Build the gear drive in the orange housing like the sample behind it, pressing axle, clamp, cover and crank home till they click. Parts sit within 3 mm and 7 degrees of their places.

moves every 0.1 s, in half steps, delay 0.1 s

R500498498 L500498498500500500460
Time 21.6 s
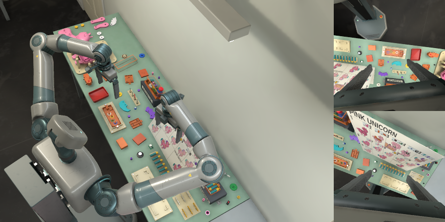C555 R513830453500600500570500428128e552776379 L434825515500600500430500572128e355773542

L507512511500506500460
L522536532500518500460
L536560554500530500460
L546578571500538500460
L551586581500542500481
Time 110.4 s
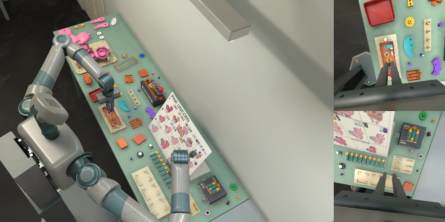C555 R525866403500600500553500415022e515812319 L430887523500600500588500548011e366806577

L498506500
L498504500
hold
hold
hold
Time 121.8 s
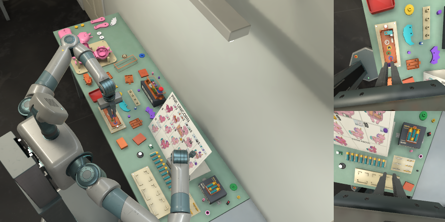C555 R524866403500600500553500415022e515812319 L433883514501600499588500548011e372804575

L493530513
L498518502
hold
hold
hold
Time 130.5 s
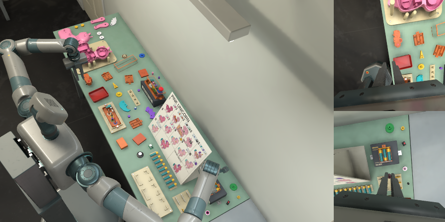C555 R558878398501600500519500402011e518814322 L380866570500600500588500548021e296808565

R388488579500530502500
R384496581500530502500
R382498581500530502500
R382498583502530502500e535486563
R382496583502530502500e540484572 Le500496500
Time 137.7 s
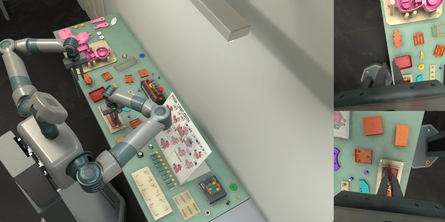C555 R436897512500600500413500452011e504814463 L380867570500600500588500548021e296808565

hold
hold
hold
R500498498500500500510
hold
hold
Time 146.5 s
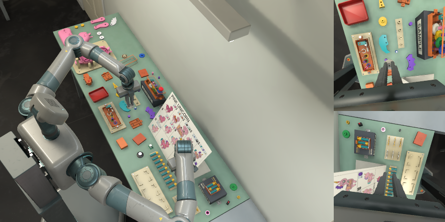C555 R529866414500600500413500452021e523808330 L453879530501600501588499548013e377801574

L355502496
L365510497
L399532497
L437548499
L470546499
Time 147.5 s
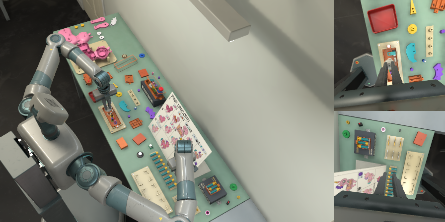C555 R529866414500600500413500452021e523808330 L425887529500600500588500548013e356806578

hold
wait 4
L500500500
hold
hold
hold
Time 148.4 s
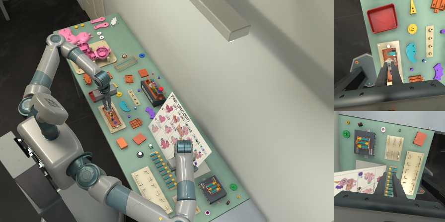C555 R529866414500600500413500452021e523808330 L425887529500600500588500548013e357806578

hold
L498502500
L498504500
L498508500
L498510500
L498512498
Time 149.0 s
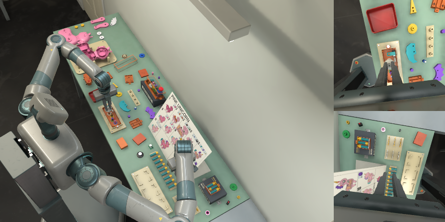C555 R529866414500600500413500452021e523808330 L425889529500600500588500548013e357807578

L498514498
L498514498
L498514500
L498512500
L498512500
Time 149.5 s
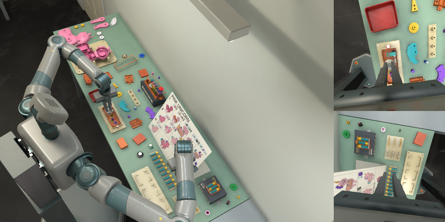C555 R529866415500600500413500452021e523808330 L425892529500600500588500548013e357809578

L498512500
L498514500
L498514500
L498514500
L498512500
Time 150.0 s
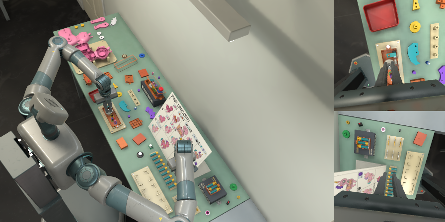C555 R529866415500600500413500452021e523808330 L425894529500600500588500548013e357811578

L498510498
L498510498
L498508500
L498506500
L498504500
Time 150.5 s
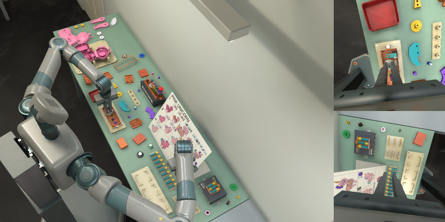C555 R529866414500600500413500452021e523808330 L425897529500600500588500548013e358813578

hold
hold
L498500500500500500511
hold
hold
hold
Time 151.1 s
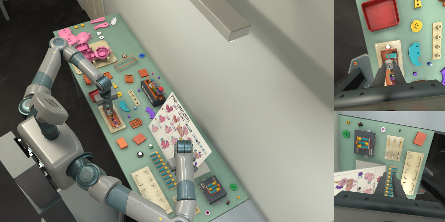C555 R529866415500600500413500452021e523808330 L425897529500600500588500548024e358813578

L498486500e500486500
L498456498e496468500
L499428506e490454499
L504420522e486450498
L511432547e478460498
L521456578
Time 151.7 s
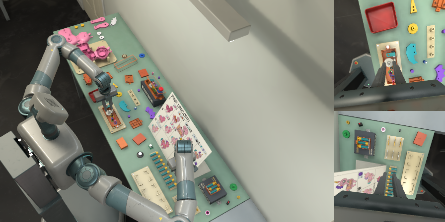C555 R529866414500600500413500452021e523808330 L426887531500600500588500548024e355805578

L525478602500500500515
L529494616
L531498621
L531500623
L531510615
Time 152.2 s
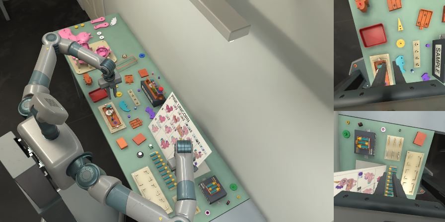C555 R529866415500600500413500452021e523808330 L431883550500600500588500548024e351805578

L526538596e512518501
L519560568
L510570539
L502560518
L498538504
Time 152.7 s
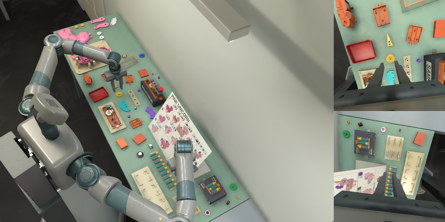C555 R529866415500600500413500452021e523809330 L436892569500600500588501548039e353810578

L498520500
R498498498
hold
hold
hold
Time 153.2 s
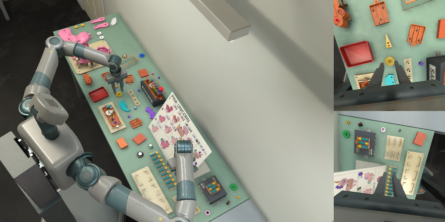C555 R529866414500600500413500452021e523809330 L436896570500600500588500548039e353812579

L498512502500500500488
L499526506
L499538506
L498538504
L498526500
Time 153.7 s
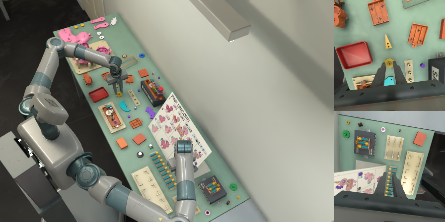C555 R529866414500600500413500452021e523809330 L436902570500600500588500548027e354814579

hold
hold
L498500498500500500473
hold
hold
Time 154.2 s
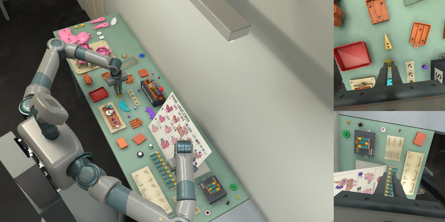C555 R529866414500600500413500452021e523809330 L436903570500600500588500548013e354815579

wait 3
L498462500
L498424498e496460500
Re502498504 L499386492e492442499
L495376476e494436497
L489404439
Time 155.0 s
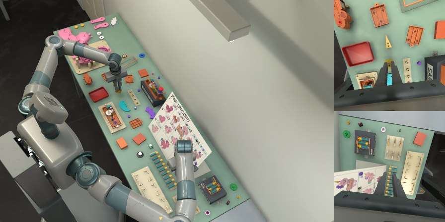C555 R529866415500600500413500452021e523807330 L436891570500600500588500548013e353810579

L483436401
L478470372
L477486360
L476490356e538484496
L477494358
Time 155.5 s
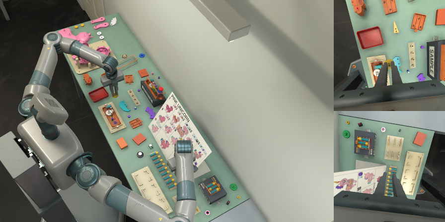C555 R529866414500600500413500452021e523809330 L433880548500600501588499548013e354803578

L478510370
L480528390
L486540427
L492540461
L496530484
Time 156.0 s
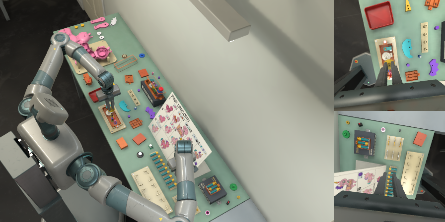C555 R529866414500600500413500452021e523808330 L430885525500600501588500548013e365804577

L498518496
hold
hold
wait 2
L498500500
L498504498
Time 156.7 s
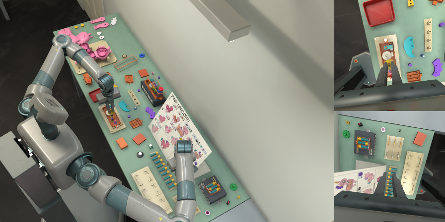C555 R529866414500600500413500452021e523808330 L430888524500600500588500548013e365806577

L498508498
L496510498
L496512500
L496512500
L498514500
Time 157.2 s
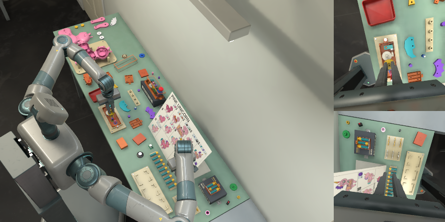C555 R529866414500600500413500452021e523808330 L430890524500600500588500548013e365807577

L498514500
L498514500
L498512498
L498512498
L498512498
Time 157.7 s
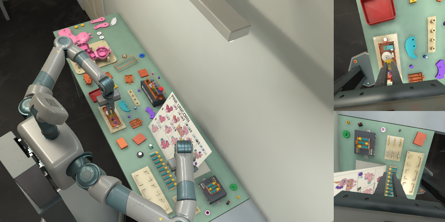C555 R529866414500600500413500452021e523808330 L430893524500600500588500548013e366809577

L498512500
L498510500
L498508500
L498506500
L498504500
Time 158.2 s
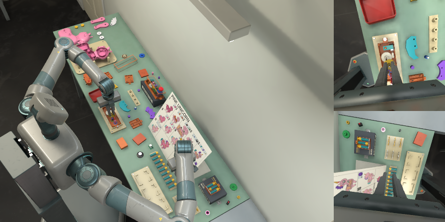C555 R529866414500600500413500452021e523808330 L430895524500600500588500548013e366811577

hold
hold
R504498498500498500506 L496500500500500498511
R531504489500488500500
R564508477500476498500 L496496500
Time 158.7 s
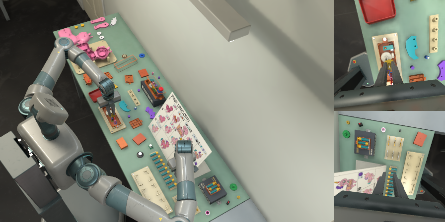C555 R530866414500600500413500450027e522809330 L430896524500600500588500548024e365811577

R595514466500464498500 L498472500
R614516459500456496500 L496444500e498460496
R624518456498450496500 L485424512
R628518456497450494500 L469420528
R631520462497448494500 L441432553
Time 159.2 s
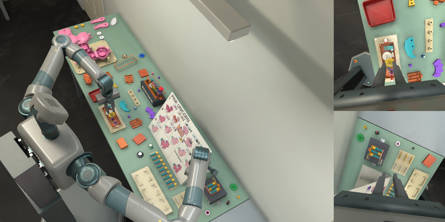C555 R551869407501600500430500429027e521810328 L429887525501600500588499548024e364806577

R631520470497448494500 L419448573
R633520484497446494500e527496547 L405460587
R633520500495446494500e535492565 L401464591
R633518520495446494500e544490586 L399466591
R631518536495448494500 L399466591
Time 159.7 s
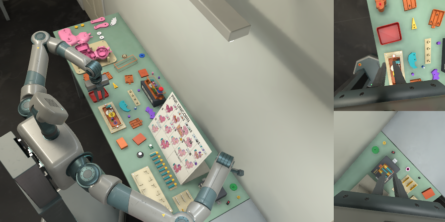C555 R579874403503600499461500408027e525811334 L412877540501600500588499548024e338802578

R626520551497448494500 L399466591
R617530556497450494500 L399466591
R590556547497462494500 L399466591
R560586532497474494500 L403466589e395512459
R530594517 L414470578
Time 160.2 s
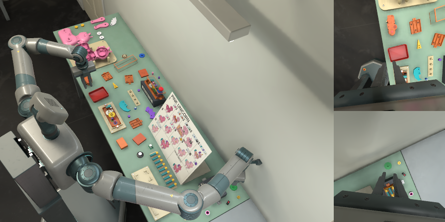C555 R603884413505600498495498400027e535813359 L389869562501600500588499548024e304806569

R513584507 L430476560
R502554504 L456484537
R500528500
hold
R498502500
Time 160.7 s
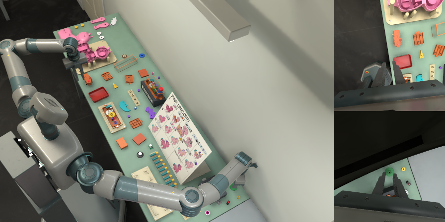C555 R605896414507600498498498400027e535817361 L380866570501600500588499548024e295807565

hold
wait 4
R500498498
L500500498
hold
R498498498
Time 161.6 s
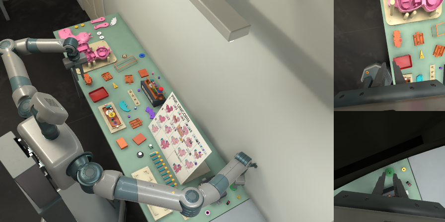C555 R605896414507600498498498400027e535817361 L380866570501600500588500548024e295807565

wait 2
R502512498
R506526495
R506536497
R504536498
R500524498
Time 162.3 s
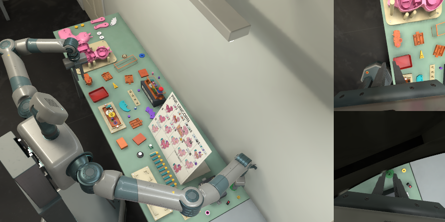C555 R606900414507600498498498400027e535820363 L380866570501600500588500548024e295807565

R498512498
hold
R498498498500500500473
hold
hold
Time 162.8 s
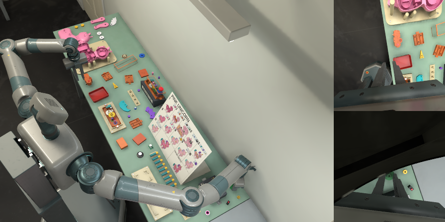C555 R606903414507600498498498400013e535821363 L380866570501600500588500548024e295807565

R498498500
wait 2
R498462500e502480504
R498424500
R498386498
R491372495
